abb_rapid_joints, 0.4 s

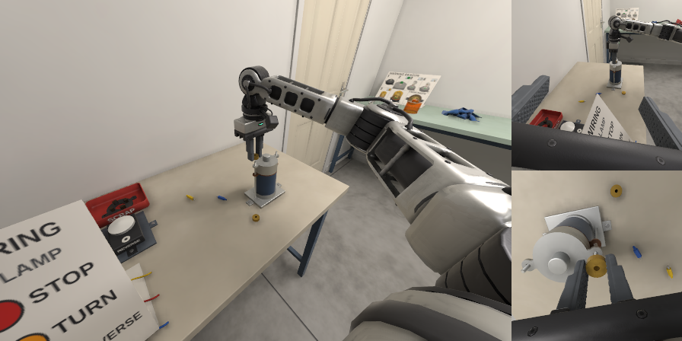R joints 89 42 -75 77 -94 104 -159, 525 -265 201, 0 0 -100, -24 97 0, 23. L joints 25 58 39 112 -54 90 -35, 332 315 444, 45 -87 -18, -87 -40 -29, 110. Torso joints 448. Base. Head -29 36. Camera 117 -42 476, 71 -39 -59, -49 -87 0
T_ROB_R: MoveAbsJ [88.9,42.3,-75.0,77.5,-93.9,103.8,-159.1], vmax, fine, tool0;
T_ROB_R: g_MoveTo 22.9;
T_ROB_L: MoveAbsJ [25.4,58.3,38.7,112.0,-53.6,89.7,-35.0], vmax, fine, tool0;
T_ROB_L: g_MoveTo 110.0;
Set_torso [447.5];
Set_base [0.0,0.0,0.0];
Set_head [-29.0,35.9];

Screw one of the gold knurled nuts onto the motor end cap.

T_ROB_R: MoveAbsJ [88.4,42.6,-75.0,77.9,-94.1,103.2,-159.1], vmax, fine, tool0;
T_ROB_R: g_MoveTo 0.0;
T_ROB_L: MoveAbsJ [25.4,58.2,38.7,112.0,-53.6,89.8,-35.0], vmax, fine, tool0;
